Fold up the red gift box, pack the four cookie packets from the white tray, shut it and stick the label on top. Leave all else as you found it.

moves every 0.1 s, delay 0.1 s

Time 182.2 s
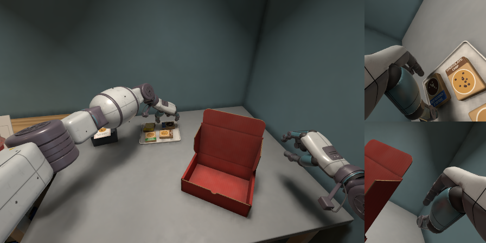C534 R591600362486564576488423563015t522533653i523583655m509554593e620641208 L479635456492591541402500481057t521495653i521389655m508446593e415571329 E505534

L500516500
L500514500
L500510500
L500505500500501501500
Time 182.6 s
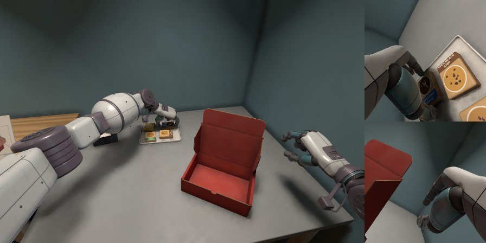C534 R591600362486564576488423563015t522533653i523583655m509554593e619641208 L479642455493591541402500481057t521495653i521389655m508446593e417575328 E505534

hold
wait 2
L500500500
L500499500i501499500
L500498501
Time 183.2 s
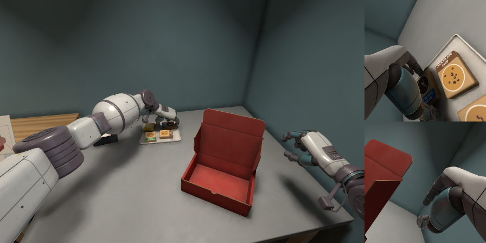C534 R591600362486564576488423563015t522533653i523583655m509554593e620641208 L479642455492591541402500482056t521495653i521390655m508446593e417576328 E505534

hold
hold
hold
Lt500495501i499503500
Lt500493501i499506500
